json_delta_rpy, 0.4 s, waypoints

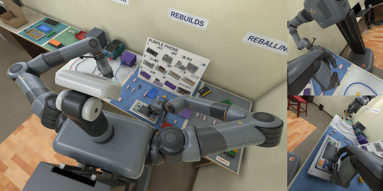R 353 -122 21, -1 0 -100, 44 90 -1, 10, tips 17 27 108, 25 64 109, 6 45 65, -13 42 58. L 428 223 145, -1 0 -100, 60 80 -1, 4, tips 17 -32 108, 25 -60 109, 6 -44 75, -13 -40 66. Base. Camera -36 -150 843, 51 14 -85, 28 -96 1

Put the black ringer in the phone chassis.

{"right": {"position": {"x": 0.9, "y": -2.2, "z": -7.9}, "rotation": {"roll": 0.0, "pitch": 0.0, "yaw": 2.0}, "grip": 0.00, "thumb": {"thumb_x": 0.5, "thumb_y": 4.0, "thumb_z": -1.4}, "index": {"index_x": 0.1, "index_y": -3.3, "index_z": -1.2}, "middle": {"middle_x": 0.0, "middle_y": 0.1, "middle_z": 0.0}, "ring": {"ring_x": 0.2, "ring_y": -0.7, "ring_z": 0.5}}, "left": {"position": {"x": 0.1, "y": -0.3, "z": 0.2}, "thumb": {"thumb_x": 0.1, "thumb_y": -0.1, "thumb_z": 0.0}, "index": {"index_x": 0.6, "index_y": 0.0, "index_z": 0.0}, "middle": {"middle_x": 0.0, "middle_y": 0.0, "middle_z": 0.1}, "ring": {"ring_x": -0.2, "ring_y": -0.2, "ring_z": -0.7}}}
